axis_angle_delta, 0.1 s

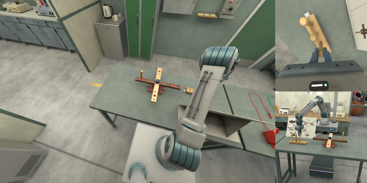R 618 -224 123, 0 0 -100, -93 38 0, 17. Base. Camera -7 169 728, 55 15 -82, 27 -96 0

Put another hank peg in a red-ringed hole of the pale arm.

position: -0.6 1.0 3.0; gripper: 0.0
base: 0.0 0.0 0.0
